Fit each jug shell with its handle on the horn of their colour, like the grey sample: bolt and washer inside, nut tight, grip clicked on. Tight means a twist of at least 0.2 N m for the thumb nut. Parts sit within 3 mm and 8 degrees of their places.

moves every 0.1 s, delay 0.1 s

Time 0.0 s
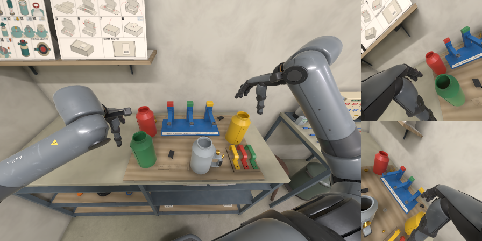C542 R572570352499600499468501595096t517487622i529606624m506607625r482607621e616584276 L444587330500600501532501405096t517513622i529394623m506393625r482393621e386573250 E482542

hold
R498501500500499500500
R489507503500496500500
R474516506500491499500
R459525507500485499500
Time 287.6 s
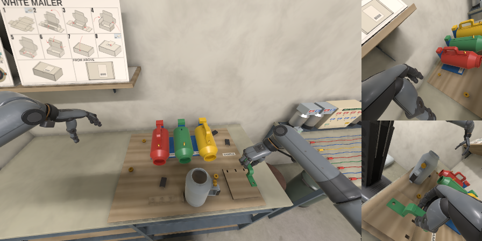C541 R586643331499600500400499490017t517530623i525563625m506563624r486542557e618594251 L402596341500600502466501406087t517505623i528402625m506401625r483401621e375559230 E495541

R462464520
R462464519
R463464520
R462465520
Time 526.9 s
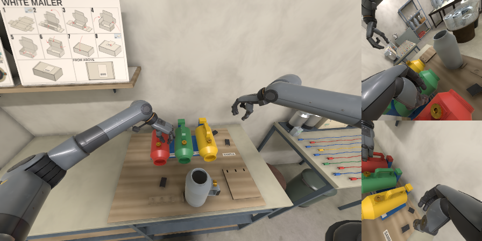C541 R577598369500600500449500586032t517523624i526571624m506571625r487540567e624538266 L484625353501600502400501508011t517467624i525439625m506440624r487460567e408580285 E495541

L494490499
L495493499
L497496500
hold
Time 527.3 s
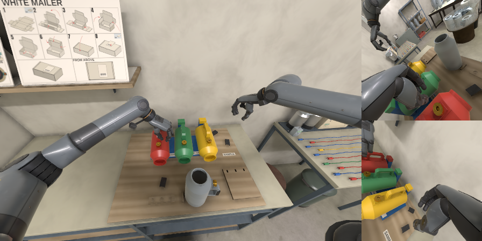C541 R577598369500600500449500586032t517523624i526571624m506571625r487540567e624538266 L482621353501600502400501507011t517467624i525439625m506440624r487460567e407579285 E495541

hold
hold
hold
L499502494t500502499i500499500m500498500
L499505487t500507499i501493500m500493500
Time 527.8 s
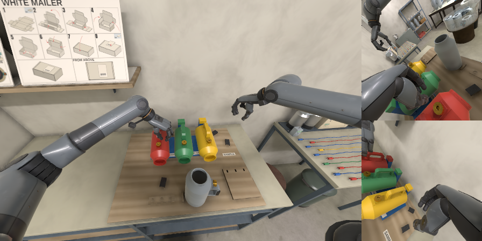C541 R577598369500600500449500586032t517523624i526571624m506571625r487540567e624538266 L482621353501600502400501507011t517467624i525439625m506440624r487460567e406579284 E495541

L498510477500501500500t500513500i501488500m500487500
L497515469t500513500i501487500m500487500
L496522463499502500500e481506478
L497528461499502500500
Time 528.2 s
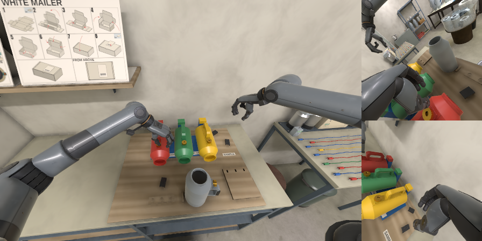C541 R577598369500600500449500586032t517523624i526571624m506571625r487540567e624538266 L481627342501600502400501509036t517479624i526427625m506427624r487460567e399582276 E495541

L497533462500502501500
L498536465500502501500
L498540470
L498542475499501500500
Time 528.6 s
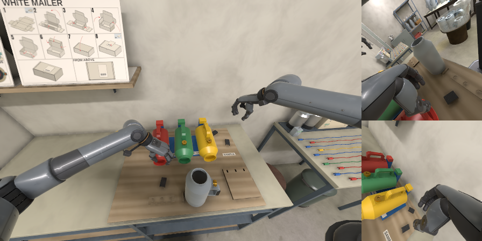C541 R577598369500600500449500586032t517523624i526571624m506571625r487540567e624538266 L480642327500600501401500511040t517482623i526425625m506424624r487460567e395587267 E495541

L498541482
L499538489
L500531494
L500524497
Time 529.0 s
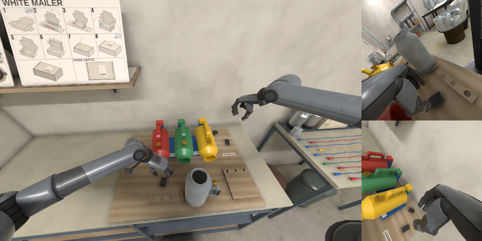C541 R577598369500600500449500586032t517523624i526571624m506571625r487540567e624538266 L479659320500600500401500512041t517482623i526425625m506424624r487460567e396593262 E495541

L500515499
L500509500
L500504500
hold
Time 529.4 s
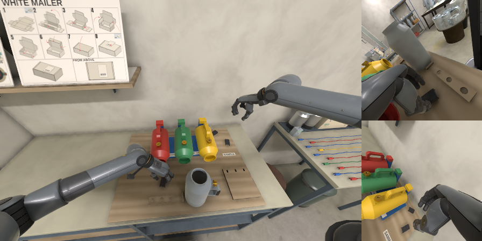C541 R577598369500600500449500586032t517523624i526571624m506571625r487540567e624538266 L479665320500600500401500512041t517482623i526425625m506424624r487460567e397595262 E495541

hold
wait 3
L500500501
hold
hold
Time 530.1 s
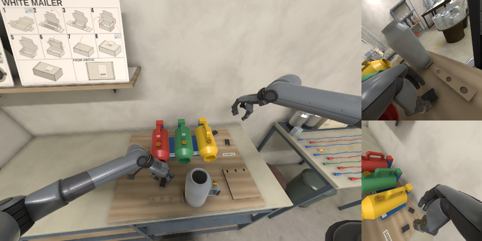C541 R577598369500600500449500586032t517523624i526571624m506571625r487540567e624538266 L479665320500600501401500512041t517482623i526425625m506424624r487460567e397595262 E495541

hold
L500502500
L500505500500501500500
L500510500
L500514500
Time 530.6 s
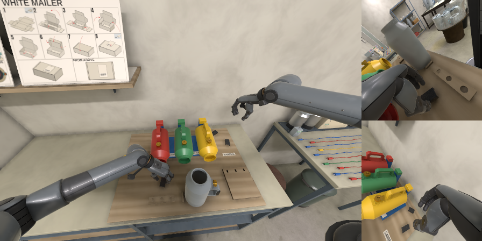C541 R577598369500600500449500586032t517523624i526571624m506571625r487540567e624538266 L479667320500600501401499513041t517482623i526425625m506424624r487460567e398596262 E495541

L500515500501500499500
L500514500
L500510499500500500500
L500505499
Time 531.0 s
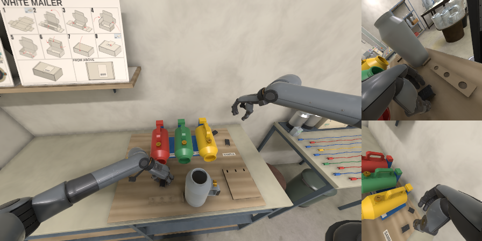C541 R577598369500600500449500586032t517523624i526571624m506571625r487540567e624538266 L479673320500600501401500513041t517482623i526425625m506424624r487460567e399598262 E495541

L500502500
hold
hold
Lt500496500i500502500m500503500
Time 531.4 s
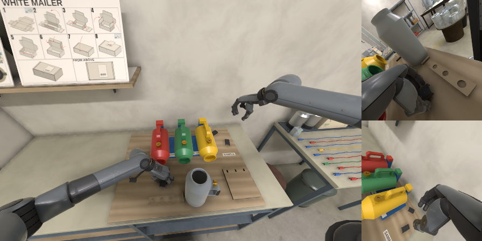C541 R577598369500600500449500586032t517523624i526571624m506571625r487540567e624538266 L479674320500600501401500513040t517482623i526425625m506424624r487460567e400598262 E495541

Lt500494500i500505500m500505500
Lm500505500
Lt500496500i500505500m500505500
Lt500496500i500505500m500505500
Li500505500m500505500
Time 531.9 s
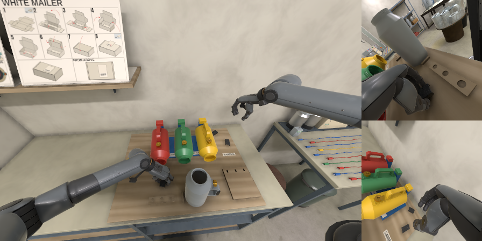C541 R577598369500600500449500586032t517523624i526571624m506571625r487540567e624538266 L479674320500600501401500513029t517476623i526430625m506431625r487460567e400598262 E495541

Lt500499500i500505500m500505500
Lt500497499i500501499m500501499
Lt501491498i500503499m500503498r500500498
Lt501484496i500505498m500505497r500500497
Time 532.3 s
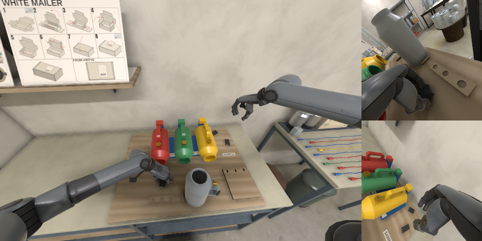C541 R577598369500600500449500586032t517523624i526571624m506571625r487540567e624538266 L479674320500600501401500513026t517476624i525433624m506433625r487460567e400598262 E495541

Lt501484496i499507498m500506498
Lm500507498r500500497
Lr500500497
hold
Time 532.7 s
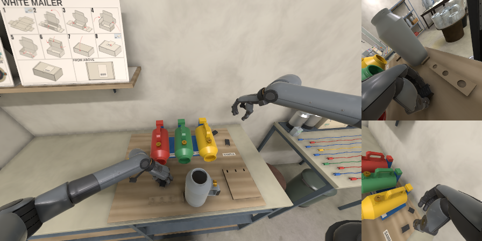C541 R577598369500600500449500586032t517523624i526571624m506571625r487540567e624538266 L479674320500600501401500513024t516474623i525433624m506433624r487460563e400598262 E495541

Lr500500497
L500499500
L500495500
L500489500r500499498
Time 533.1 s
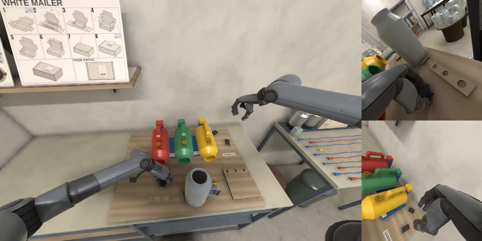C541 R577598369500600500449500586032t517523624i526571624m506571625r487540567e624538266 L479673320500600501401500513024t516474623i525433624m506433624r487460560e399598262 E495541

L500481500
L500474500
L500469501t502486497r500499499
L501466503
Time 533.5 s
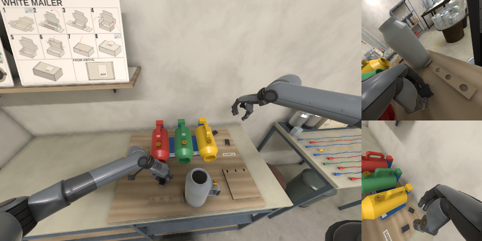C541 R577598369500600500449500586032t517523624i526571624m506571625r487540567e624538266 L479664320500600501401500513024t516474623i525433624m506433624r487459558e397594262 E495541

L503462506500500501500e494484509
L506458509500499501500
L509455515499498502500
L512455521499498503500
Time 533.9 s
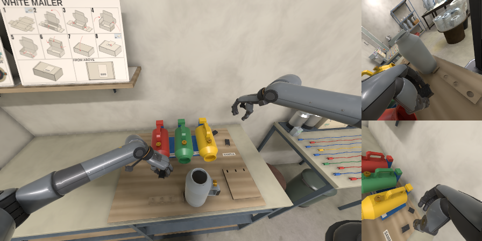C541 R577598369500600500449500586032t517523624i526571624m506571625r487540567e624538266 L481647323499600501401499512024t517474623i525433624m506433624r487458557e395588267 E495541

L516459529500497504500
L519465535500496505500
L522470540500495506500
L524473542500495506500
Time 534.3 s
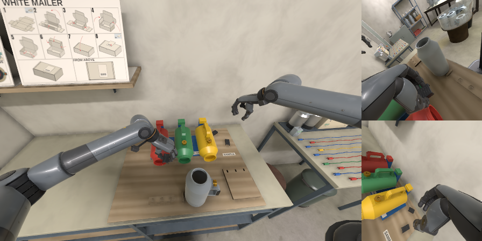C541 R577598369500600500449500586032t517523624i526571624m506571625r487540567e624538266 L488630336492600500401492507024t517474623i525433624m506433624r487458557e405582281 E495541

L525475543500495506500
L525476544500495506500
L525479545501495506500
L525482545502495507500
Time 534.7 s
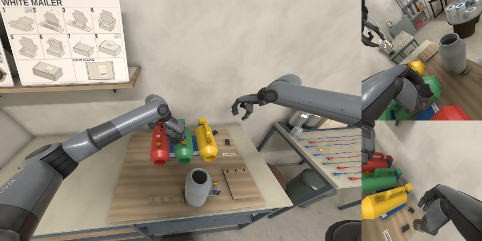C541 R577598369500600500449500586032t517523624i526571624m506571625r487540567e624538266 L498619355483599498401483500024t517474623i525433624m506433624r487458557e423574296 E495541

L524488543502495507500
L522495539502496506500
L516503529501497504500
L510508519501498502500
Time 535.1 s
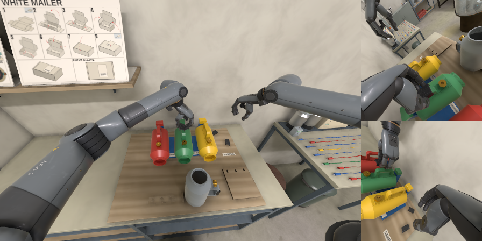C541 R577598369500600500449500586032t517523624i526571624m506571625r487540567e624538266 L508615372474597498404474493024t517474623i525433624m506433624r487458557e446566303 E495541

L503510510
L499508503
L498505500
L499502500501500500500
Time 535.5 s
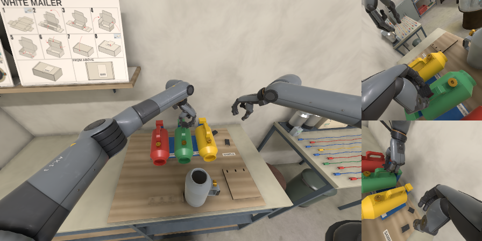C541 R577598369500600500449500586032t517523624i526571624m506571625r487540567e624538266 L509619375473596498404473492024t517474623i525433624m506433624r487458557e451566303 E495541

hold
hold
L500501499500501500500
L500503498500503500500
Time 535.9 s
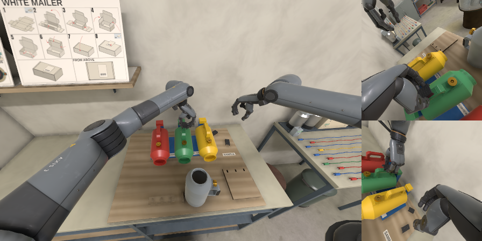C541 R577598369500600500449500586032t517523624i526571624m506571625r487540567e624538266 L509619376473596499404473491024t517474623i525433624m506433624r487458557e451566303 E495541

L501506498500504500500
L501507498500503500500
L500506499
L498504499500501500500
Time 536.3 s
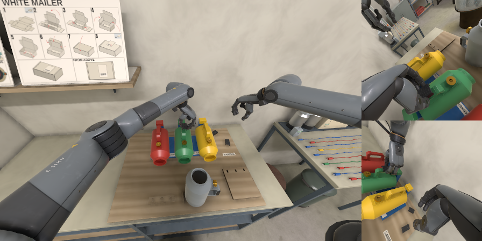C541 R577598369500600500449500586032t517523624i526571624m506571625r487540567e624538266 L510622375473596500404473496024t517474623i525433624m506433624r487458557e452567302 E495541

L497502499
L496500500500500498500
L495500500501500493500
L494501500501500488500e476508498
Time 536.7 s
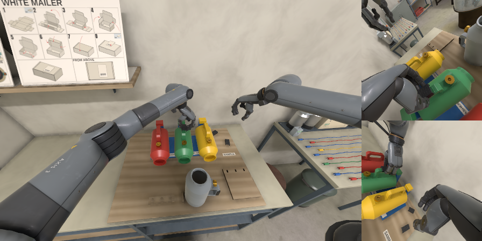C541 R577598369500600500449500586032t517523624i526571624m506571625r487540567e624538266 L509622375475597500403475496024t517474623i525433624m506433624r487458557e448569302 E495541

L494503499500500485500
L495503499500500484500
L496504500500500488500
L498504500500500493500
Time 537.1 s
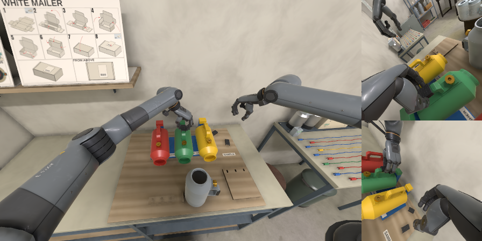C541 R577598369500600500449500586032t517523624i526571624m506571625r487540567e624538266 L507624375496600501400496496024t517474623i525433624m506433624r487458557e439574300 E495541

hold
hold
hold
hold
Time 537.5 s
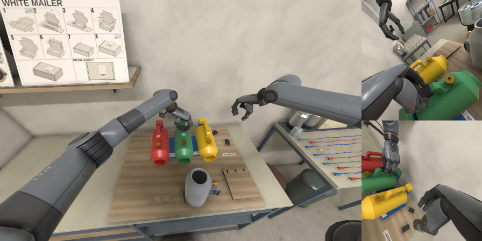C541 R577598369500600500449500586032t517523624i526571624m506571625r487540567e624538266 L507625375500600501400500496024t517474623i525433624m506433624r487458557e438575300 E495541

L499501501500498500500t502480494i499510498m500509497
L499503501500497501500t504464485i499518494m500517492r500500501
L499508501500497501500t507450472i498526489m500525487
L498513500i498527489r500499500
